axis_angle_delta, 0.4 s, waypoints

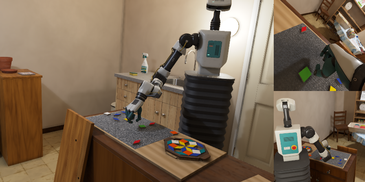R 419 -451 49, 1 0 -100, 85 -53 1, 19, tips 17 23 106, 17 71 108, 7 43 74, -10 40 66, -21 39 60. Base. Camera 1597 -288 496, -97 -13 -21, -15 99 7

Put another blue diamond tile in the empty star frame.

position: -9.4 -12.1 -0.7; rotation: 0.01 0.00 -1.00 19.7; gripper: 1.9; thumb: 0.0 -0.1 0.0; index: 0.0 0.0 0.0; middle: 0.0 0.0 0.0; ring: 0.0 0.0 0.0; little: 0.0 0.0 -0.1
base: 0.0 0.0 0.0
